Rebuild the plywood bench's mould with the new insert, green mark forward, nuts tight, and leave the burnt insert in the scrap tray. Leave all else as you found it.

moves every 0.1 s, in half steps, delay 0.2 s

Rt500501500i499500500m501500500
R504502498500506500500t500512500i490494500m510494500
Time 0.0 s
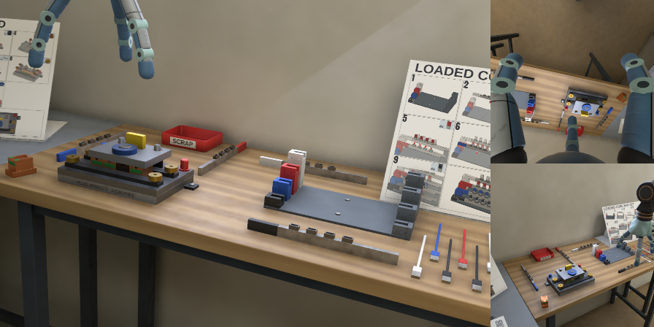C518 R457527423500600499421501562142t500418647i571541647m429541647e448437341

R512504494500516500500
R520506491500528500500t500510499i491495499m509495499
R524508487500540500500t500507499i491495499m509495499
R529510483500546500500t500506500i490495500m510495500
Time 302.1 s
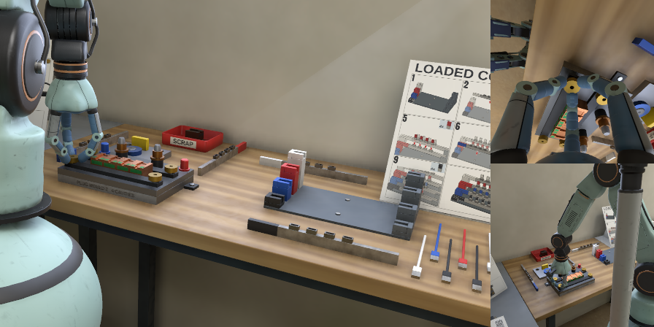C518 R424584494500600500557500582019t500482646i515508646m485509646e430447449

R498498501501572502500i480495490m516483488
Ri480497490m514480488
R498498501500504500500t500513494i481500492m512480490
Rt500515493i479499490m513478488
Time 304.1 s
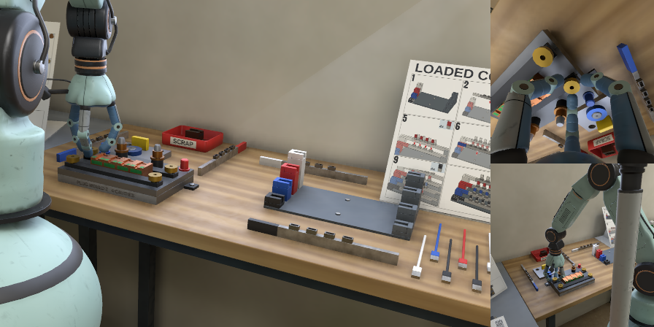C518 R429584507500600501502499600029t500478647i520511647m480511646e432451455

hold
hold
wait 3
R499502498500502500500t500505500i496498500m504498500
R499502498500504500500
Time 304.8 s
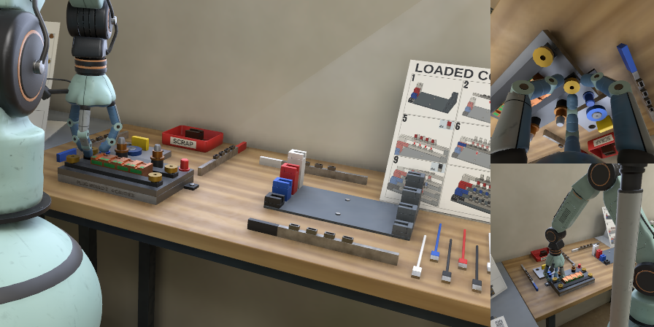C518 R429584507500600500502500600029t500478647i520511647m480511646e432451455

R500500500500508500500t500505500i496497500m504497500
R500500500500518500500t500501500i496497500m500499500
R500500500500544500500t500503498i497498498m504498498
R500500500500574500500t500509495i489495494m511493494
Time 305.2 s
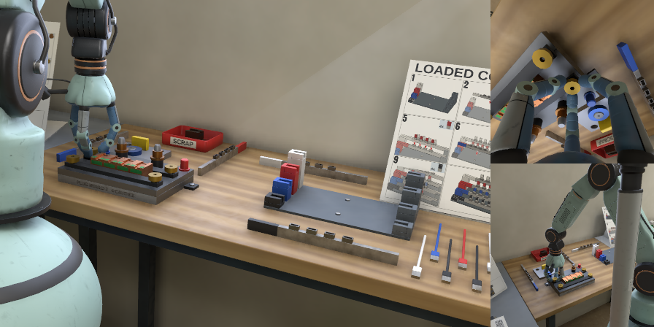C518 R429584507500600500507500600023t500481647i517509647m483510647e432451455

R500500500500594500500t500513494i484493491m516490491
R500500500498602501500t500514494i482492491m517489491
R500498500499604503500t500515493i481491489m518488489
R500498500501608502500i480491489m518487489
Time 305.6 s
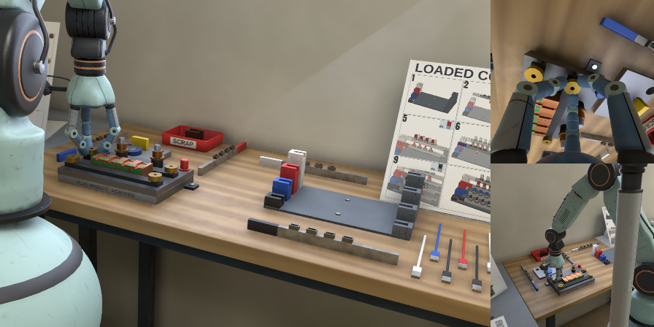C518 R429584507500600500560500580019t500483646i516508646m485510646e432451455

R500498500500606500500
R500498500500606500500
R500498500500606500500
R500498500500606500500
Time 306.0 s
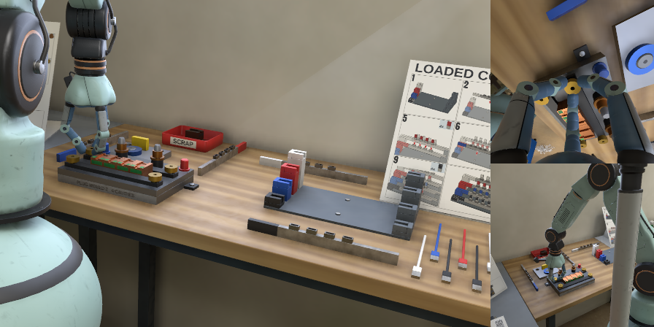C518 R429584507500600500599500512019t500484646i515508646m485510646e432451455

R500498500499608503500
R500498500501608502500
R499498498500606500500
R499498498500598500500
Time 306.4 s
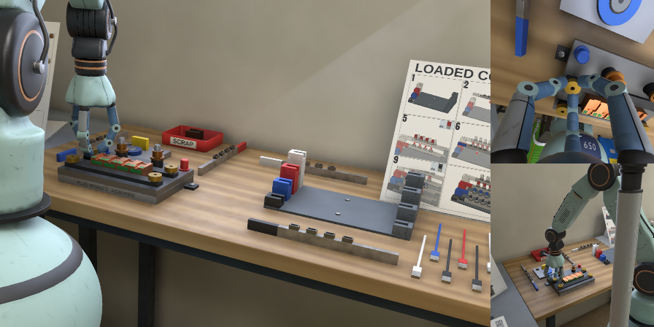C518 R429584507500600500577501436019t500483646i515508646m485510646e432451455

R499498498500564500500i479492488
hold
hold
hold
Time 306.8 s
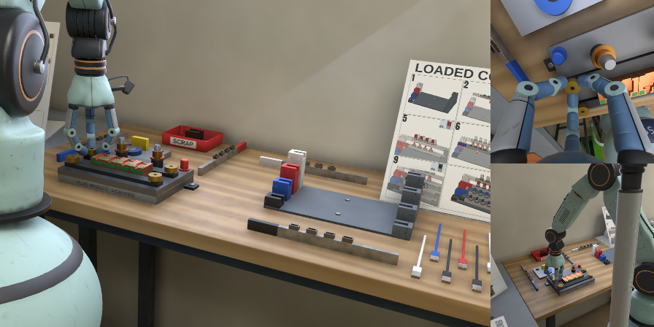C518 R429584507500600501531500405019t500483646i515508646m485509646e432451455

R499494498498496501500t500508497i489496495m509493495
R499490498498484501500t500499500i500499500m501500500
R499486498500444500500t500498500i502501500m498501500
R499484498500404500500t500497499i503502499m497502499
R500490500499384498500i502501499
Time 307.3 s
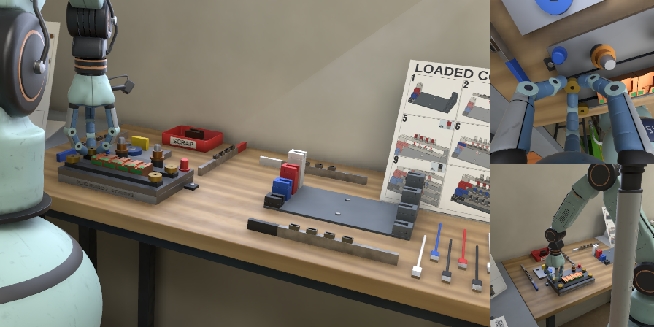C518 R429584507500600500535500406021t500482647i516509647m484510646e432451455

R501496502500380500500t500497500m498501500
R500500500500382500500i501501501m498501501
R500500500500384500500
R500500500500382500500
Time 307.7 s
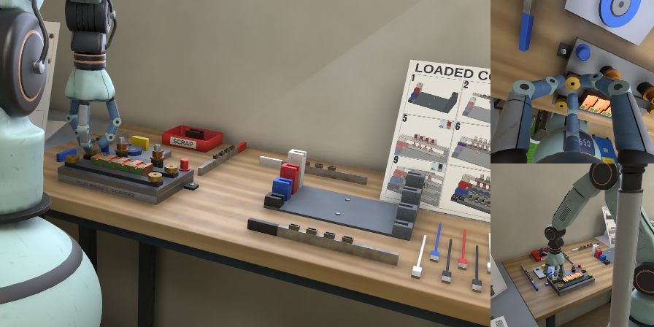C518 R429582507500600500592500460027t500479646i519510646m482511646e432450454

R500500500500382500500t500499500i500501500
R500500500500380500500
R500500500500380500500
R500500500500382500500
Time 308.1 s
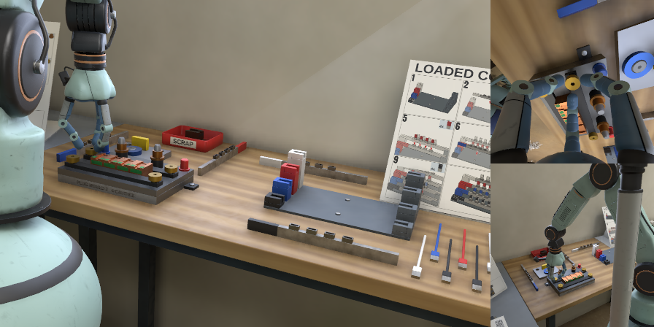C518 R429582507500600500590500544029t500478646i519511647m481512646e432450454

R500500500500382500500
R500500500500382500500
R500500500500382500500
R500500500500382500500
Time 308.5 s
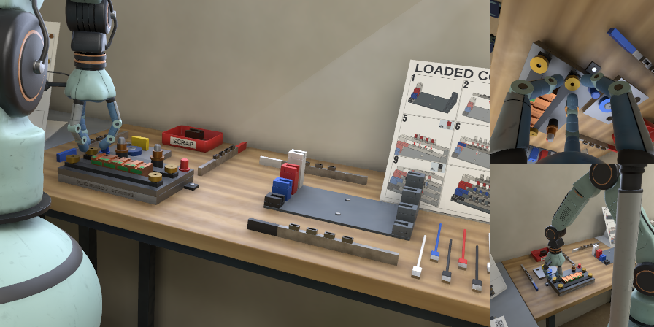C518 R429582507500600500521500598029t500477646i519512647m481512646e432450454

R501500502502380499500
R500500500502384499500
R500500500499384498500
R500500500499380498500
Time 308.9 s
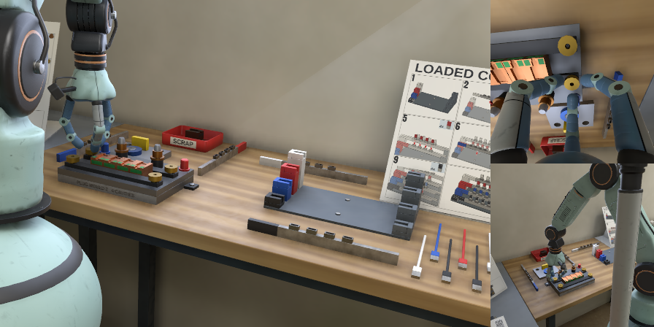C518 R429582507500600500437500578030t500477646i519512647m481512646e432450454

R500500500500380500500
R500500500500380500500
R500500500500380500500
R500504500500382500500
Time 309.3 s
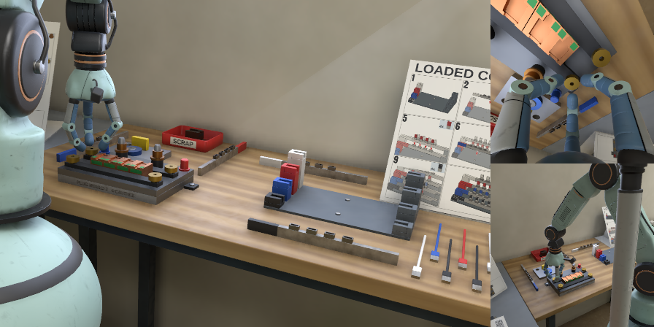C518 R429582507500600500400500501030t500477646i519512647m481512646e432450454

R500506500502382499500
R500510500502382499500
R500514500500390500500
R500510500500430500500
